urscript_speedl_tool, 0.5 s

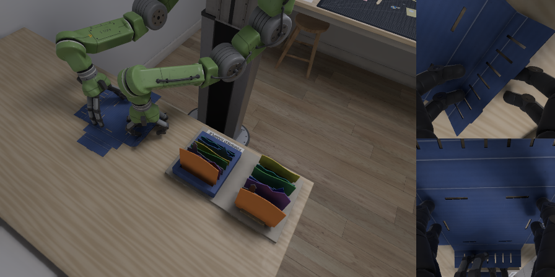R -313 734 618, 29 94 -16, 49 0 87, 126, tips 19 -75 146, 18 75 147, -18 74 147, -18 -74 147. L -164 743 534, 2 100 6, 100 -3 10, 46, tips 18 31 131, 18 -31 131, -18 -35 132, -18 31 130. Base. Camera 1574, 5 82 56, 100 -6 0

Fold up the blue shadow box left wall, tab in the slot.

speedl(in_tool([0.000, 0.000, 0.000, 0.00, 0.00, 0.00]), a=5) # right
rq_move(16) # right
set_thumb([0.000, 0.000, 0.000]) # right
set_index([0.000, -0.002, -0.001]) # right
set_middle([0.000, 0.000, 0.000]) # right
set_ring([0.000, 0.000, 0.000]) # right
speedl(in_tool([0.011, -0.010, 0.003, -0.21, 0.13, -0.46]), a=5) # left
rq_move(157) # left
set_thumb([0.000, 0.000, 0.000]) # left
set_index([0.000, 0.000, 0.000]) # left
set_middle([0.000, 0.005, -0.001]) # left
set_ring([0.000, 0.000, 0.000]) # left
set_base([0.000, 0.000, 0.000])
